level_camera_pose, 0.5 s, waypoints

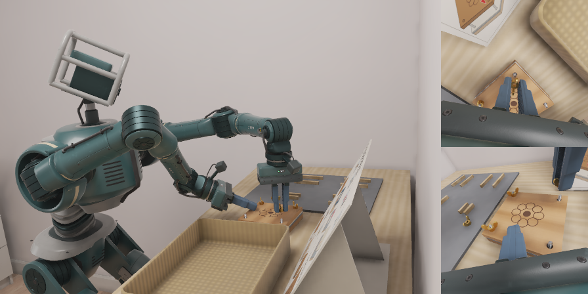R 55 445 1133, 89 46 0, 0 0 -100, 0. L 125 414 1033, -2 100 1, -100 -2 -7, 13. Base. Camera 493, -2 22 97, 100 9 0
R514611533589546500500500400000 L531604508498600501400498493013 B500500500

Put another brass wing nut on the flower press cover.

R513616533586551500500500400000 L532609508498600500400498493000
